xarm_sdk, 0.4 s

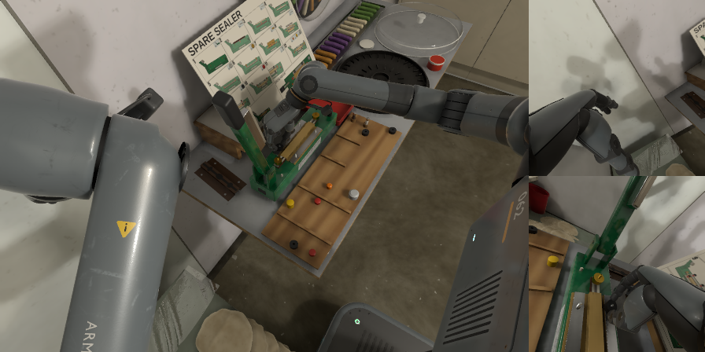R 592 -291 933, 2 5 -100, 56 83 5, 6, tips 16 31 123, 25 62 124, 6 45 63, -14 42 57. L 584 166 1312, 0 0 -100, -100 0 0, 96, tips 17 13 122, 29 -106 123, 6 -107 125, -18 -107 121. Base. Camera 265 214 1660, 34 -44 -83, -85 -53 -7
right.set_servo_cartesian([592.4, -290.9, 933.0, 176.9, -0.4, 145.9])
right.set_gripper_position(56)
right.move_thumb(15.7, 30.8, 122.9)
right.move_index(24.9, 62.3, 124.5)
right.move_middle(5.6, 45.0, 63.3)
right.move_ring(-13.5, 42.3, 56.7)
left.set_servo_cartesian([583.6, 165.8, 1311.6, -179.9, -0.1, -89.9])
left.set_gripper_position(850)
left.move_thumb(16.9, 12.7, 122.0)
left.move_index(29.1, -106.0, 123.5)
left.move_middle(5.6, -106.9, 124.6)
left.move_ring(-18.0, -107.0, 121.0)
base.move(0.0, 0.0, 0.0)

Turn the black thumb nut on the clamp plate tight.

right.set_servo_cartesian([591.8, -289.7, 931.9, 176.9, -0.5, 145.8])
right.set_gripper_position(57)
right.move_thumb(15.6, 29.6, 123.0)
right.move_index(24.9, 63.3, 124.4)
right.move_middle(5.6, 45.0, 63.4)
right.move_ring(-13.3, 41.6, 57.2)
left.set_servo_cartesian([583.1, 166.9, 1311.4, -179.9, -0.1, -89.9])
